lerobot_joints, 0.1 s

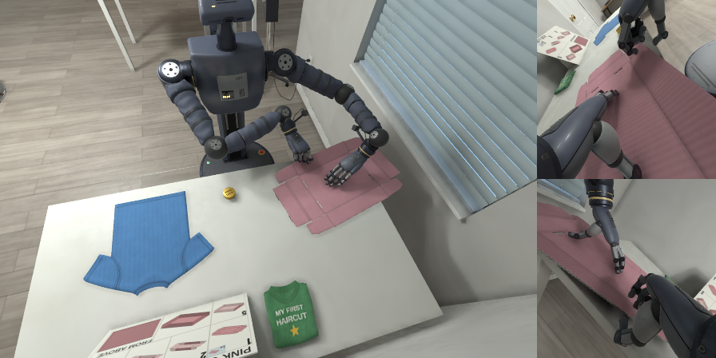R joints 65 -15 -90 96 12 -96 84, 417 236 804, 29 9 -95, 91 28 31, 24, tips 17 20 106, 16 74 108, 6 43 74, -10 40 66, -22 39 60. L joints 38 62 -29 81 100 -84 -69, 508 397 775, 1 0 -100, -27 96 0, 96, tips 14 37 105, 24 -136 105, 2 -144 106, -14 -141 103, -36 -122 88. Torso joints 552. Base. Camera 987 -128 1677, -50 18 -85, 27 96 5
{"right_j1.pos": 65.4, "right_j2.pos": -15.0, "right_j3.pos": -90.4, "right_j4.pos": 95.7, "right_j5.pos": 11.6, "right_j6.pos": -96.4, "right_j7.pos": 84.4, "right_grip.pos": 25, "right_thumb_x.pos": 16.5, "right_thumb_y.pos": 19.6, "right_thumb_z.pos": 106.3, "right_index_x.pos": 16.4, "right_index_y.pos": 74.0, "right_index_z.pos": 107.7, "right_middle_x.pos": 6.1, "right_middle_y.pos": 43.4, "right_middle_z.pos": 73.9, "right_ring_x.pos": -10.0, "right_ring_y.pos": 40.0, "right_ring_z.pos": 65.9, "right_little_x.pos": -21.6, "right_little_y.pos": 39.0, "right_little_z.pos": 59.7, "left_j1.pos": 37.8, "left_j2.pos": 61.6, "left_j3.pos": -28.7, "left_j4.pos": 80.9, "left_j5.pos": 100.2, "left_j6.pos": -84.0, "left_j7.pos": -68.6, "left_grip.pos": 100, "left_thumb_x.pos": 14.3, "left_thumb_y.pos": 37.3, "left_thumb_z.pos": 105.5, "left_index_x.pos": 23.8, "left_index_y.pos": -135.8, "left_index_z.pos": 105.3, "left_middle_x.pos": 2.0, "left_middle_y.pos": -144.1, "left_middle_z.pos": 106.1, "left_ring_x.pos": -14.5, "left_ring_y.pos": -140.5, "left_ring_z.pos": 103.0, "left_little_x.pos": -36.5, "left_little_y.pos": -121.6, "left_little_z.pos": 87.7, "t1.pos": 551.6, "forward.pos": 0.0, "left.pos": 0.0, "turn_left.pos": 0.0}

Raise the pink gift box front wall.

{"right_j1.pos": 65.3, "right_j2.pos": -15.3, "right_j3.pos": -90.4, "right_j4.pos": 95.0, "right_j5.pos": 11.7, "right_j6.pos": -96.0, "right_j7.pos": 84.2, "right_grip.pos": 25, "right_thumb_x.pos": 17.1, "right_thumb_y.pos": 19.4, "right_thumb_z.pos": 106.6, "right_index_x.pos": 16.2, "right_index_y.pos": 73.9, "right_index_z.pos": 107.6, "right_middle_x.pos": 6.1, "right_middle_y.pos": 43.4, "right_middle_z.pos": 74.1, "right_ring_x.pos": -10.0, "right_ring_y.pos": 40.1, "right_ring_z.pos": 66.0, "right_little_x.pos": -21.4, "right_little_y.pos": 39.0, "right_little_z.pos": 59.8, "left_j1.pos": 37.7, "left_j2.pos": 60.9, "left_j3.pos": -29.7, "left_j4.pos": 79.8, "left_j5.pos": 99.1, "left_j6.pos": -84.2, "left_j7.pos": -69.0, "left_grip.pos": 100, "left_thumb_x.pos": 15.3, "left_thumb_y.pos": 36.1, "left_thumb_z.pos": 106.4, "left_index_x.pos": 28.8, "left_index_y.pos": -133.8, "left_index_z.pos": 107.3, "left_middle_x.pos": 11.0, "left_middle_y.pos": -139.1, "left_middle_z.pos": 112.1, "left_ring_x.pos": -17.1, "left_ring_y.pos": -142.5, "left_ring_z.pos": 101.0, "left_little_x.pos": -36.8, "left_little_y.pos": -121.7, "left_little_z.pos": 86.8, "t1.pos": 550.8, "forward.pos": 0.0, "left.pos": 0.0, "turn_left.pos": 0.0}
